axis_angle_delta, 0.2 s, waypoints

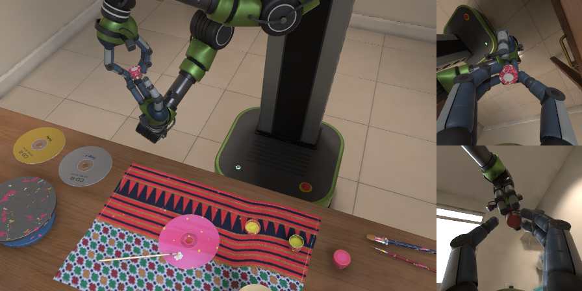R 438 -320 93, 10 -18 98, -42 -90 -12, 36, tips 0 -26 146, 12 26 146, -12 28 147. L 440 -333 118, -14 14 -98, 74 -64 -20, 24, tips 0 21 145, 12 -19 146, -12 -20 146. Camera 1110 140 702, -64 -24 -73, -36 93 1

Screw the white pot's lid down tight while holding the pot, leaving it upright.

right position: 0.0 0.0 -0.1; rotation: -0.41 0.06 0.91 0.5; gripper: 4.6; thumb: 0.0 -0.7 0.0; index: 0.0 0.5 0.0; middle: 0.0 0.4 0.0
left position: -0.1 0.1 0.0; rotation: 0.55 -0.40 0.73 0.3; gripper: 0.9; thumb: 0.0 -0.8 -0.3; index: 0.0 0.5 -0.1; middle: 0.0 0.6 -0.2
